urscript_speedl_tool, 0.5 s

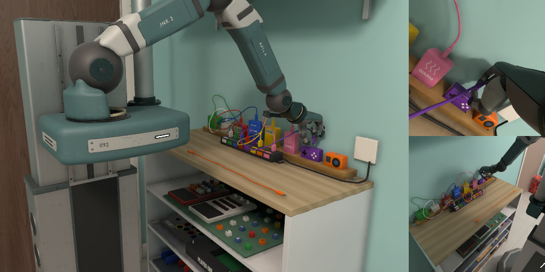R 366 295 1114, 32 94 14, 80 -35 49, 2, tips 19 34 107, 19 57 108, 6 45 63. Base. Camera 376, 0 24 97, 100 -1 0

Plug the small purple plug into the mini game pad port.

speedl(in_tool([0.000, -0.003, 0.010, 0.01, -0.02, -0.03]), a=5)
rq_move(255)
set_thumb([0.000, 0.000, 0.000])
set_index([0.000, 0.000, 0.000])
set_middle([0.000, 0.000, 0.000])
set_base([0.000, 0.000, 0.000])
